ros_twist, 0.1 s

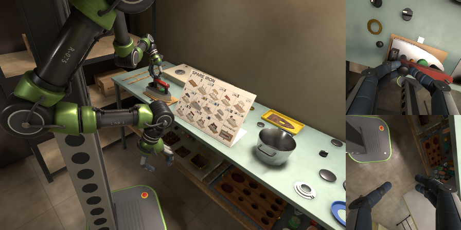R 161 -216 152, 31 1 -95, 95 4 31, 49, tips 0 -34 146, 12 32 147, -12 32 147. L 343 553 145, 1 1 -100, 61 -79 0, 16, tips 0 19 144, 12 -14 146, -12 -15 147. Base. Camera 13 -731 775, 28 76 -59, 95 -31 4

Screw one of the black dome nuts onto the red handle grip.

right_twist: {linear: {x: 0.000, y: 0.000, z: 0.000}, angular: {x: 0.00, y: 0.00, z: 0.00}}
right_gripper: {position: 0.050}
right_thumb: {thumb_x: 0.000, thumb_y: 0.000, thumb_z: 0.000}
right_index: {index_x: 0.000, index_y: 0.000, index_z: 0.000}
right_middle: {middle_x: 0.000, middle_y: 0.000, middle_z: 0.000}
left_twist: {linear: {x: 0.001, y: 0.001, z: 0.003}, angular: {x: -0.02, y: -0.02, z: 1.94}}
left_gripper: {position: 0.019}
left_thumb: {thumb_x: 0.000, thumb_y: 0.000, thumb_z: 0.000}
left_index: {index_x: 0.000, index_y: 0.000, index_z: 0.000}
left_middle: {middle_x: 0.000, middle_y: 0.000, middle_z: 0.000}
cmd_vel: {linear: {x: 0.000, y: 0.000}, angular: {z: 0.00}}
